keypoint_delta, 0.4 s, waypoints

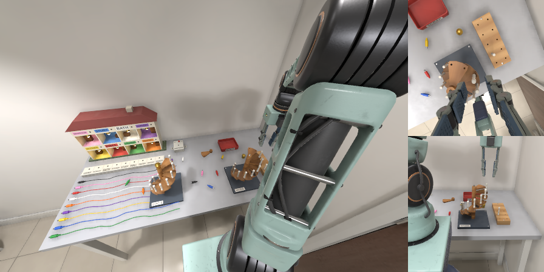R 296 449 461, 0 100 2, 100 0 -1, 36. Base. Camera 729, 0 67 74, 100 0 0

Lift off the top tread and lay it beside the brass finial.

R435527483498499489497499500 B499500500
